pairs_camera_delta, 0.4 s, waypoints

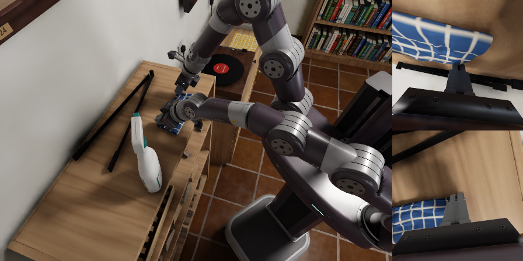R -69 -164 977, -37 40 84, 38 -75 53, 3. L -135 -41 890, -61 15 78, -42 77 -47, 3. Camera 1032, -1 -58 -82

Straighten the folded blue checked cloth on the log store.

R: position x=-9 y=+1 z=+1 rotation rx=+0.1 ry=+0.0 rz=+0.1 grip=-2 | L: position x=-2 y=+5 z=-2 rotation rx=-0.1 ry=+0.0 rz=+0.0 grip=-1
